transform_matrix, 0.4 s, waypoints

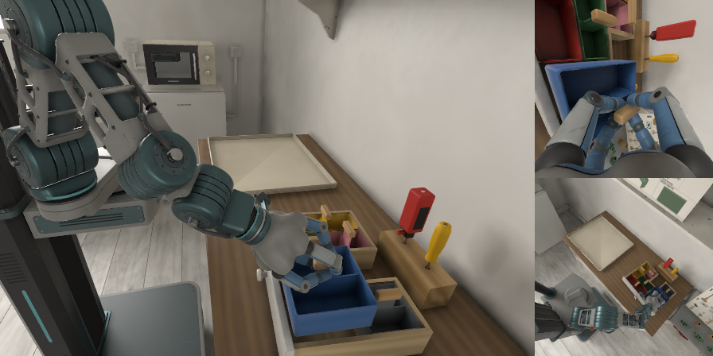R 482 -413 174, 78 -7 -62, 35 -77 53, 11, tips 0 -11 155, 21 0 156, 0 19 156, -10 0 156. Base. Camera 266 -742 562, 25 84 -49, 97 -26 5
matrix: 0.518 0.352 0.779 0.482 0.631 -0.773 -0.071 -0.413 0.578 0.528 -0.622 0.174; gripper: 0.011; thumb: 0.000 -0.011 0.155; index: 0.021 0.000 0.156; middle: 0.000 0.019 0.156; ring: -0.010 0.000 0.156
base: 0.000 0.000 0.000

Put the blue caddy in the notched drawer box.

matrix: 0.518 0.350 0.780 0.482 0.630 -0.773 -0.072 -0.412 0.578 0.529 -0.621 0.164; gripper: 0.000; thumb: -0.001 0.012 0.140; index: -0.018 0.000 0.126; middle: -0.002 -0.021 0.125; ring: 0.023 0.000 0.131
